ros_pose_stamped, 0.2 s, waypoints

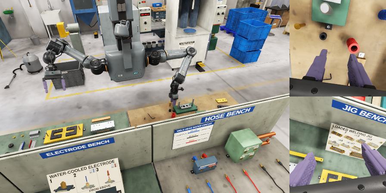R 301 -520 1442, 59 -1 -81, 34 -90 26, 94. L 199 386 1013, 0 0 -100, 100 -3 0, 44. Base. Camera 1315 -181 2072, -76 19 -62, 27 96 -3
right_pose: {position: {x: 0.3008, y: -0.5200, z: 1.4424}, orientation: {x: 0.927, y: 0.209, z: 0.302, w: 0.073}}
right_gripper: {position: 0.0940}
left_pose: {position: {x: 0.1990, y: 0.3856, z: 1.0128}, orientation: {x: -0.719, y: -0.695, z: 0.000, w: 0.000}}
left_gripper: {position: 0.0439}
base: {forward: 0.0000, left: 0.0000, turn_left: 0.000}

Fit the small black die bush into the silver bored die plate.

right_pose: {position: {x: 0.3009, y: -0.5202, z: 1.4427}, orientation: {x: 0.927, y: 0.210, z: 0.302, w: 0.073}}
left_pose: {position: {x: 0.2099, y: 0.3341, z: 1.0128}, orientation: {x: -0.716, y: -0.698, z: 0.000, w: 0.000}}
base: {forward: -0.0001, left: 0.0000, turn_left: 0.000}
